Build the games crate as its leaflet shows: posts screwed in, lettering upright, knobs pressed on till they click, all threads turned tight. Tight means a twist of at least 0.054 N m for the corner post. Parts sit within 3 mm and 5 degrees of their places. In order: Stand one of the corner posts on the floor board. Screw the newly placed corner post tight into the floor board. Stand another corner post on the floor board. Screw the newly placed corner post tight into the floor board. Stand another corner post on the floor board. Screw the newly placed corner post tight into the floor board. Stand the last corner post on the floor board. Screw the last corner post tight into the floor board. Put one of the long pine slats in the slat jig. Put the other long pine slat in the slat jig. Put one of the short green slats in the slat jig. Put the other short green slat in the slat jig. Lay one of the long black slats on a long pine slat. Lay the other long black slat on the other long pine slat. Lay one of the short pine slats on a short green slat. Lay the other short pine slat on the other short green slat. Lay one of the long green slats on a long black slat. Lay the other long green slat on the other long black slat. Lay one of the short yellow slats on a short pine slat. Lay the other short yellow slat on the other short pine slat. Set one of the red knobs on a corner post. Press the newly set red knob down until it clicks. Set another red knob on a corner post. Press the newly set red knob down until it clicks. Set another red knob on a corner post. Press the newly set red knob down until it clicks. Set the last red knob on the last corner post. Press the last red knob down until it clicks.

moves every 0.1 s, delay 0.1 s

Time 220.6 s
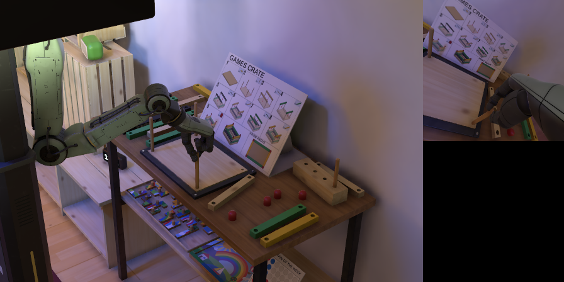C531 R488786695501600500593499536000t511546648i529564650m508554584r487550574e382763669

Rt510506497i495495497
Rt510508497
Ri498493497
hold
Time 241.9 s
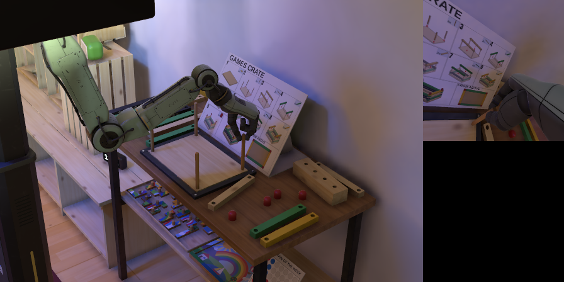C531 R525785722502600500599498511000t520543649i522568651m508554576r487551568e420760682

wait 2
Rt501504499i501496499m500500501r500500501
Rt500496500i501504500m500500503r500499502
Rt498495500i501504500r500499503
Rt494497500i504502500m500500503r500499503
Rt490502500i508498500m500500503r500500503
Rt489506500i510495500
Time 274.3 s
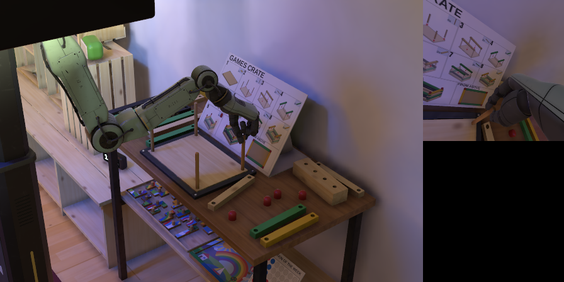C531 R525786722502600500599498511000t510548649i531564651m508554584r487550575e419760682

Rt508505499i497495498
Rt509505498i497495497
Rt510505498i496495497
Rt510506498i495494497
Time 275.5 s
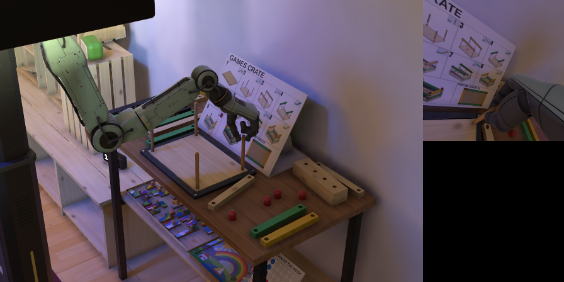C531 R525786721502600500599498511003t523540648i521572650m508554584r487550575e419760682

Rt488503500i510497500
Rt487507500i512494500
Rt492508500i507493500
R500501500t500508500i501493499
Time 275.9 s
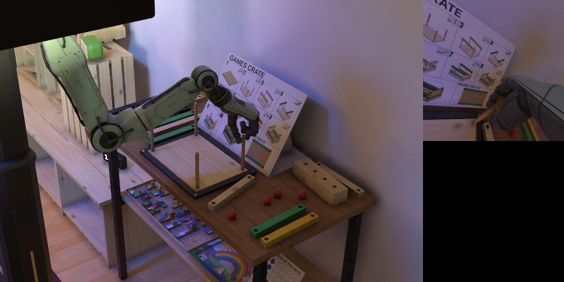C531 R525786722502600500599498511000t509543648i533569651m508554584r487550575e419760682

Rt506508499i496491498
Rt508508499i495491498
Rt508504500i496495499
hold
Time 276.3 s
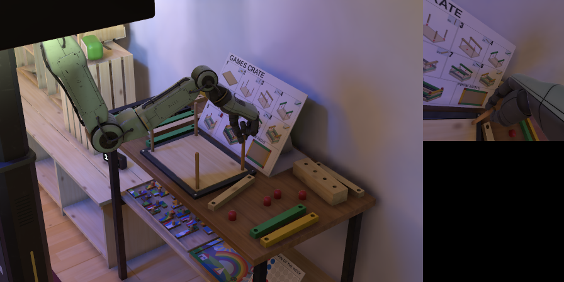C531 R525786722502600500599498511000t510548649i531563651m508554584r487550575e419760682

Rt509505499i497495498
Rt509505498i496495497
Rt511505498i496495497
Rt511506498i495495497
Rt510507497
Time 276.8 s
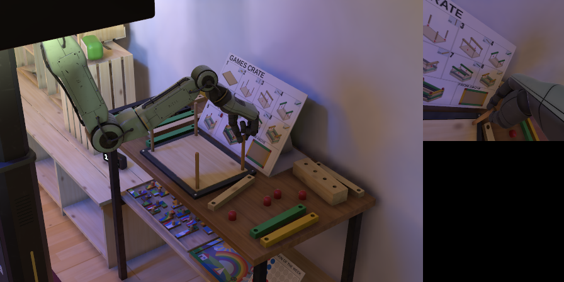C531 R525786722502600500599498511000t513545649i527565651m508554584r487550575e419760682

Rt507508497i497493498
hold
Rt500503499i500495499
Rt499497500i499502499
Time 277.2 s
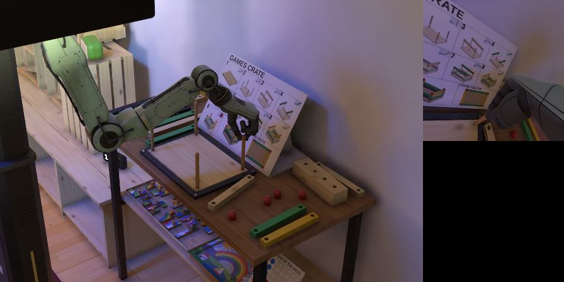C531 R525786723502600501599498511000t524548648i522566650m508554584r487550575e419760682

Rt499491501i499507500
Ri498507500
Rt498495500
Rt497498500i500501500
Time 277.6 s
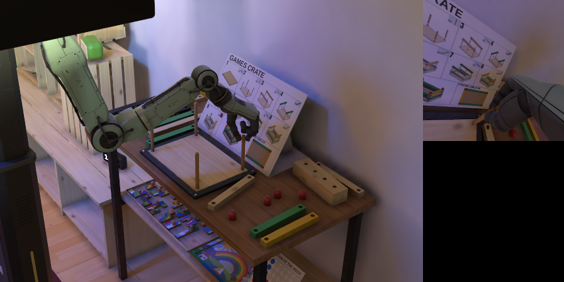C531 R525786722502600500599498511003t523540648i521572650m508554584r487550575e419760682

Ri501501500
Rt501500500i499500500
Rt500501500i499500500m500500502r500499501
Rt499500500i500501500m500499505r500498504
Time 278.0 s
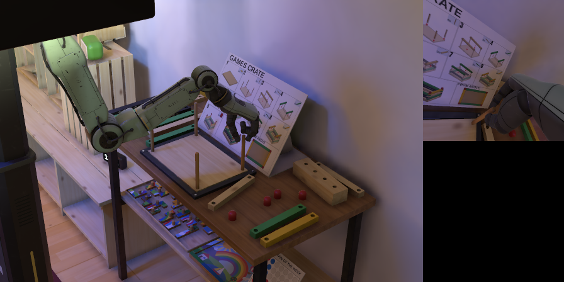C531 R525786722502600500599498511006t521538648i521573650m508554584r487550575e419760682

Rr500498504
Rt498501501i500496500
R501501501499500501500t499504500i500494500r500500501
R501502500499500502500t499505500i500494500
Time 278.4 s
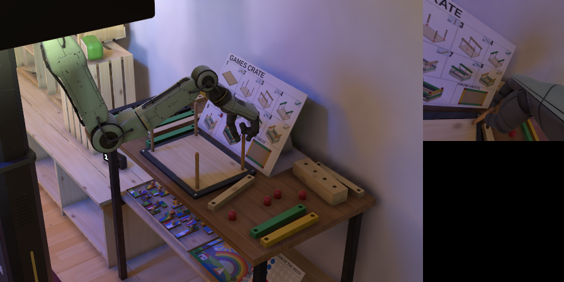C531 R525786722502600500599498511005t520539649i521573651m508553589r487548579e419760682

R500502500t500505500i500499500
Rt500501500i501496499
Rt501508497i502488496m500500498r500500498
R500501500t501515494i503481493m500500496r500500496
Rt502518494i504478492
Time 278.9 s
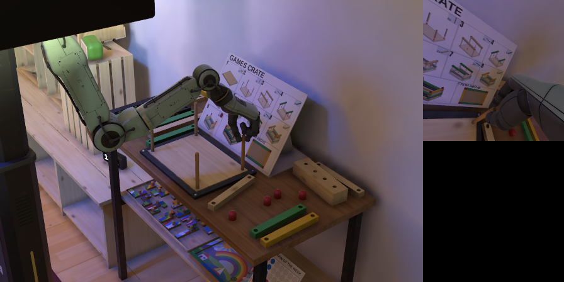C531 R525786722500600499599500511000t520543649i522570651m508553589r487548579e421759682

R500500500500502500500t502517494m500500496r500500496
R500500500500509500500m500500496r500500497
R499501500500515500500m500500496r500500497
R499501501500517500500t502518494m500500496r500501497
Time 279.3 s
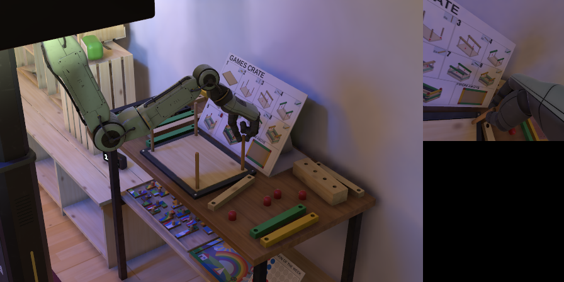C531 R525786721500600499600500505000t520543648i523568651m508553583r487548574e421759683

R499500501500518500500
R499500500500518500500m500500497r500501497
R499501500500517500500t505518494m500500497r500501497
R499501500500517500500
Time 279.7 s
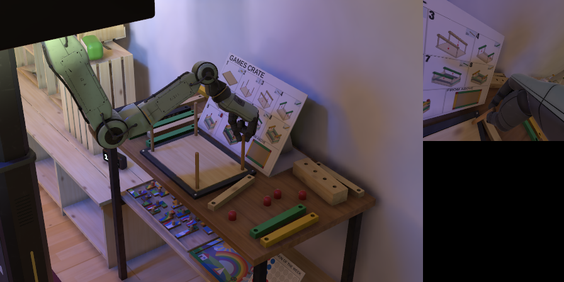C531 R525786722501600500598499478000t518543648i524567651m508553579r487549570e422758686

R499500500500515500500m500501498r500502498
R499500500499509500500
Rt508516495i501483493
Rt508518494i501481492
